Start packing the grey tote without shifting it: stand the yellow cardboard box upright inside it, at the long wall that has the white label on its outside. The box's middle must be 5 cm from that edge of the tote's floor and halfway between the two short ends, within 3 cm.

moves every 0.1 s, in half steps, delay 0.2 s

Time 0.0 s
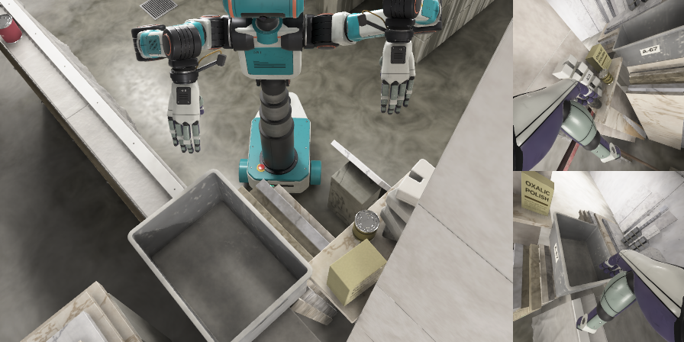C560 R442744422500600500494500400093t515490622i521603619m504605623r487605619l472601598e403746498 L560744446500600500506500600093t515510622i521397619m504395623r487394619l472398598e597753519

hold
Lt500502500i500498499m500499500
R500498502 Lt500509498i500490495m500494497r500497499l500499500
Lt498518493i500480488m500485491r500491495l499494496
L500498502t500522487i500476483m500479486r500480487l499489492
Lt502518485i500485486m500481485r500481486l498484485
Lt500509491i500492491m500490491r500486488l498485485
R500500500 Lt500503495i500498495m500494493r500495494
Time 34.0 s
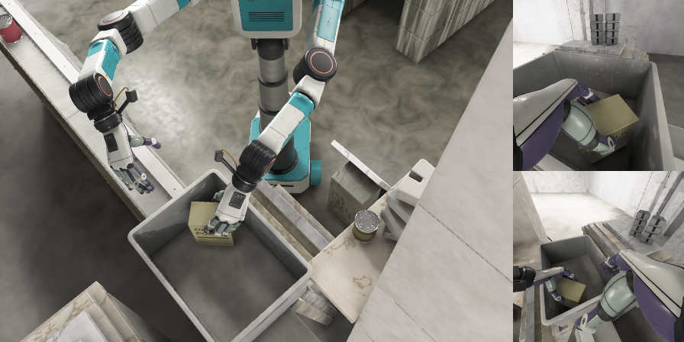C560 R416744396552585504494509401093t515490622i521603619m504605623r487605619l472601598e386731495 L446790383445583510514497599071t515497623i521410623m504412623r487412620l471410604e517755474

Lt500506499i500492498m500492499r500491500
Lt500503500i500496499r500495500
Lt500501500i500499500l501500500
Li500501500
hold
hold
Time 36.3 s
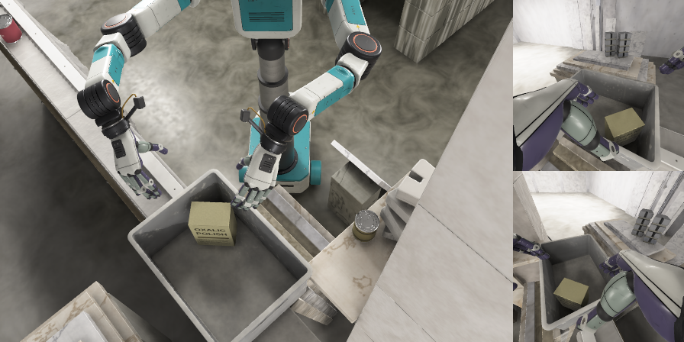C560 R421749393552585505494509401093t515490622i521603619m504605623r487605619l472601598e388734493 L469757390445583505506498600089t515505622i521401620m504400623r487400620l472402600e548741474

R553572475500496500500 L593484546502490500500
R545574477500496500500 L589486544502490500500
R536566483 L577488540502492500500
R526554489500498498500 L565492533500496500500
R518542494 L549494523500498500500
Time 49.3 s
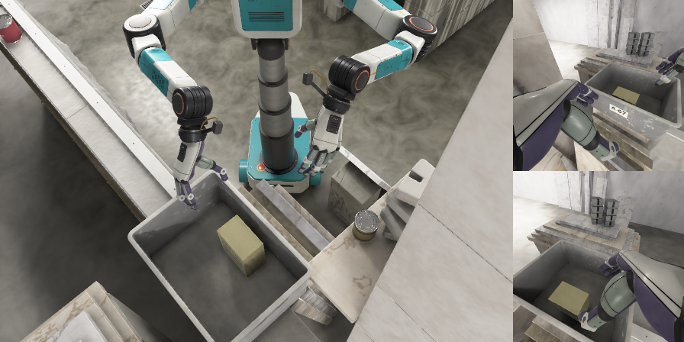C560 R449754383543585470430510429085t515497622i521598621m504598623r487598620l472596601e405728486 L506751407444583498493498600089t515505622i521401620m504400623r487400620l472402600e583744489

hold
hold
hold
hold
R498498502
hold
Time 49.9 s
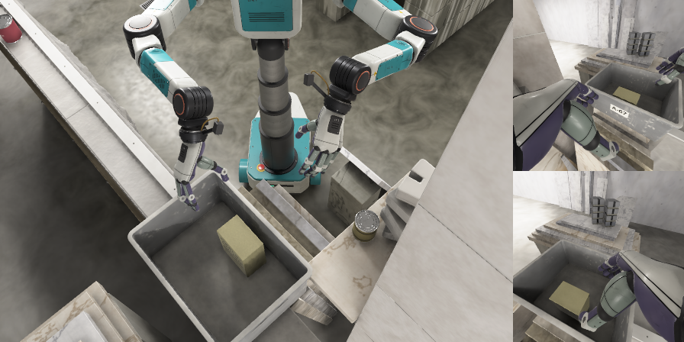C560 R450754383543585470431510429085t515497622i521598621m504598623r487598620l472596601e405728485 L506751407444583498493498600089t515505622i521401620m504400623r487400620l472402600e583744489

hold
hold
hold
hold
hold
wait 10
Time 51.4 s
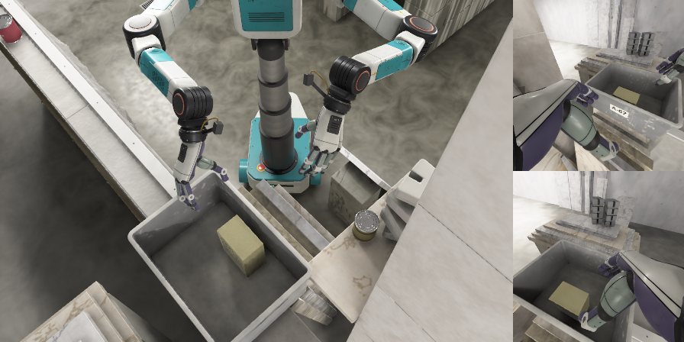C560 R449754383543585470431510429085t515497622i521598621m504598623r487598620l472596601e405728486 L506751407444583498493498600089t515505622i521401620m504400623r487400620l472402600e583744489

hold
hold
hold
R500500500
R498500498
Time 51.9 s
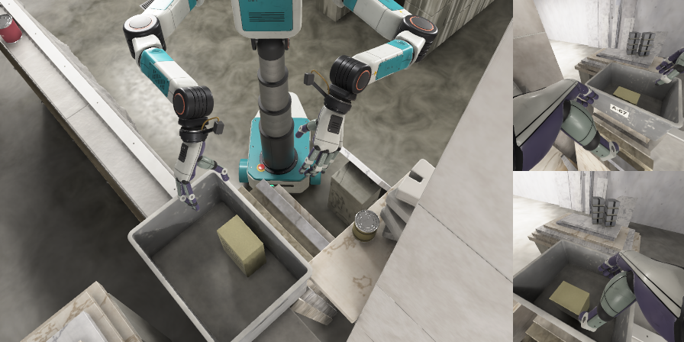C560 R450754383543585470431510429085t515497622i521598621m504598623r487598620l472596601e405728486 L506751408444583498493498600089t515505622i521401620m504400623r487400620l472402600e583744489

hold
hold
hold
hold
hold
hold
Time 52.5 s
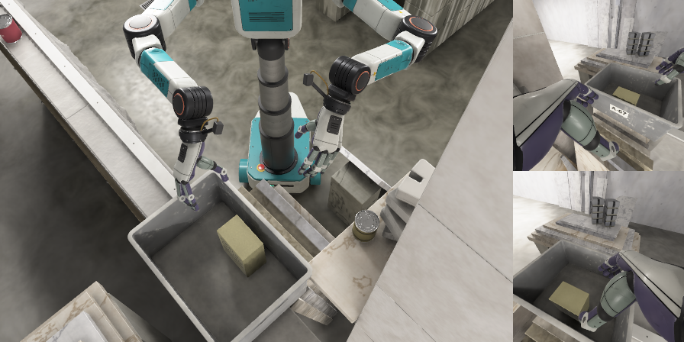C560 R449754383543585470430510429085t515497622i521598621m504598623r487598620l472596601e405728485 L506751407444583498493498600089t515505622i521401620m504400623r487400620l472402600e583744489

hold
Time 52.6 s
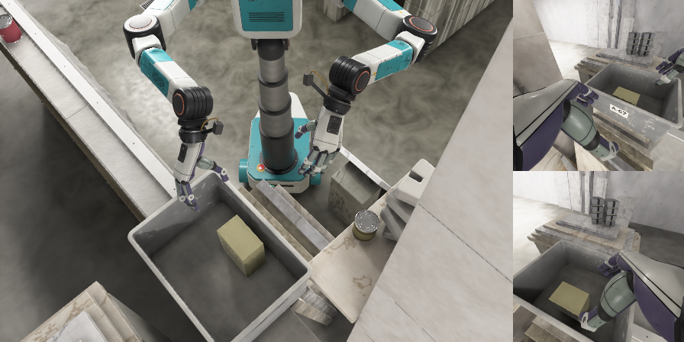C560 R449754383543585470430510429085t515497622i521598621m504598623r487598620l472596601e405728485 L506751407444583498493498600089t515505622i521401620m504400623r487400620l472402600e583744489

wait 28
R504500500
hold
hold
hold
hold
hold
hold
hold
hold
hold
hold
hold
hold
hold
hold
hold
hold
hold
hold
hold
hold
hold
hold
hold
R498498504 L498498504
hold
hold
hold
hold
hold
hold
L500498500
hold
hold
hold
hold
L500500502
hold
hold
hold
hold
hold
hold
hold
hold
hold
hold
hold
hold
hold
hold
hold
hold
hold
hold
hold
hold
hold
R502498500
hold
hold
hold
hold
hold
L498498502
hold
hold
hold
hold
hold
hold
hold
hold
hold
hold
hold
hold
hold
hold
hold
hold
R500500500 L500500500
R498500500 L498500498
hold
R498498502
done
